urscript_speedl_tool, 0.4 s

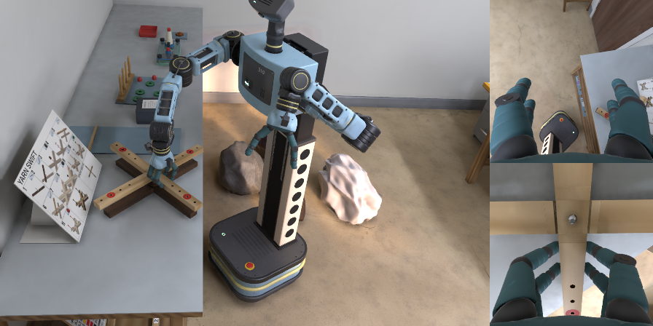R -224 1117 1302, 0 100 0, 66 0 75, 29, tips 19 -21 130, 19 24 131, -19 24 131, -19 -21 130. L 132 760 1012, -21 88 -43, -98 -16 15, 112, tips 19 66 131, 19 -66 131, -19 -66 131, -19 66 131. Base. Camera 1196, 5 61 79, 100 -7 0

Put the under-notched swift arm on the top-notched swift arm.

speedl(in_tool([0.003, 0.000, -0.001, 0.00, 0.00, 0.00]), a=5) # right
rq_move(152) # right
set_thumb([0.000, -0.074, 0.018]) # right
set_index([0.000, 0.104, 0.036]) # right
set_middle([0.000, 0.106, 0.036]) # right
set_ring([0.000, -0.102, 0.034]) # right
speedl(in_tool([0.000, 0.000, 0.000, 0.00, 0.00, 0.00]), a=5) # left
rq_move(0) # left
set_thumb([0.000, 0.000, 0.000]) # left
set_index([0.000, 0.000, 0.000]) # left
set_middle([0.000, 0.000, 0.000]) # left
set_ring([0.000, 0.000, 0.000]) # left
set_base([0.000, 0.000, 0.000])
